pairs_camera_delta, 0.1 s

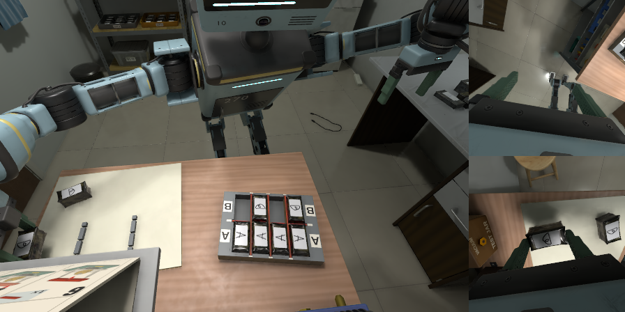R -450 186 490, 1 66 75, -30 -72 63, 72. L 432 -158 592, 0 65 76, -96 22 -19, 110. Base. Camera 595, 0 -65 -76

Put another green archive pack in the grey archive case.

R: position x=+47 y=-13 z=+0 rotation rx=+0.3 ry=+0.7 rz=+1.4 grip=-3 | L: position x=+0 y=+0 z=+0 | base forward=+0 left=+0 turn_left=+0.0
